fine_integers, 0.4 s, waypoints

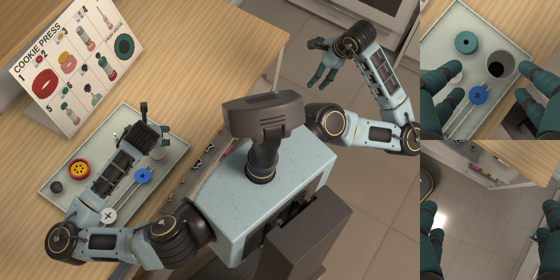R 255 -446 258, 41 1 -91, 66 -70 29, 112, tips 19 -66 131, 19 66 131, -19 66 131, -19 -66 131. L 416 55 184, 40 -31 -86, -61 -79 0, 61, tips 19 39 131, 19 -38 131, -19 -39 131, -19 39 131. Base. Camera -287 457 1584, 36 -33 -87, -65 -76 1
25464,-44555,25807,26978,11448,5854,11170,1856,-6584,13116,1857,6568,13122,-1857,6568,13122,-1857,-6569,13122,41636,5543,18391,27241,-9282,7436,6088,1850,3868,13108,1857,-3839,13120,-1857,-3898,13121,-1857,3885,13130,0,0,0

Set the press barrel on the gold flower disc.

25477,-44598,25781,26967,11451,5866,11170,1856,-6583,13117,1857,6567,13123,-1857,6567,13123,-1857,-6567,13123,43707,1558,18453,26697,-9146,8466,6105,1850,3886,13109,1857,-3877,13120,-1857,-3938,13128,-1857,3919,13131,7,-12,-2
